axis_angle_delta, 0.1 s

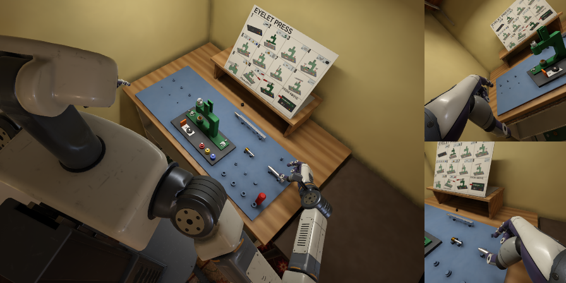R 429 -438 124, 26 57 -78, 95 -30 10, 25, tips 15 19 124, 15 74 125, 7 43 74, -10 40 66, -21 39 60. L 420 300 221, 32 -12 -94, -88 32 -34, 71, tips 15 12 123, 15 -105 123, 6 -44 74, -10 -41 66, -22 -40 59. Base. Camera -52 -281 961, 49 16 -86, 39 -92 5

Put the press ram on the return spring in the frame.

right position: -1.1 -3.9 -3.5; rotation: 0.16 0.56 -0.81 7.4; gripper: 2.4; thumb: 0.0 0.0 0.0; middle: 0.0 0.0 0.0; ring: 0.0 0.1 0.0; little: 0.0 0.0 0.0
left position: 0.0 0.0 0.0; rotation: 0.93 0.33 0.15 0.1; gripper: 7.1; index: 0.0 0.0 0.0; middle: 0.0 0.0 0.0; ring: 0.0 0.0 0.0; little: 0.0 0.0 0.0
base: 0.0 0.0 0.0
